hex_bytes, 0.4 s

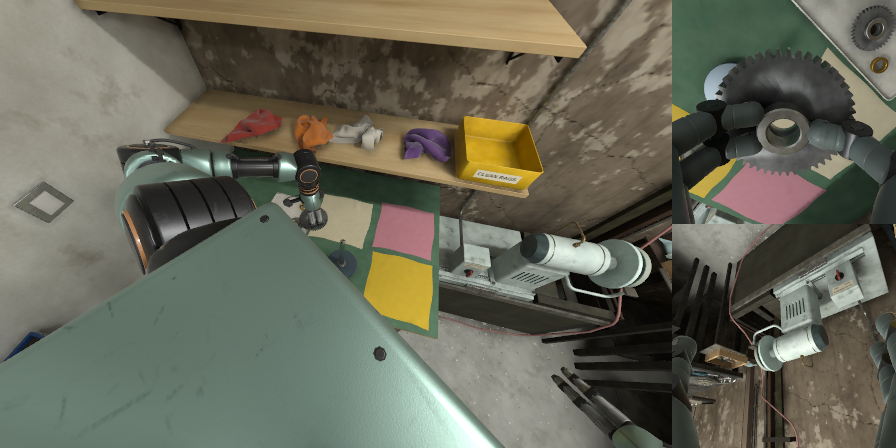R 491 527 -74, 42 82 38, -66 -1 75, 126, tips 0 -75 146, 12 74 147, -12 74 147. L -80 650 442, 0 100 0, -32 0 95, 28, tips 0 24 130, 12 -21 130, -12 -21 131. Base. Head 49 57. Camera 1689, 0 84 54, 100 0 0

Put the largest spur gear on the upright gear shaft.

8027FC8008008008000008008008008008008008008008007CA69D802801808B92E58800800800800800800800800800800800800800800
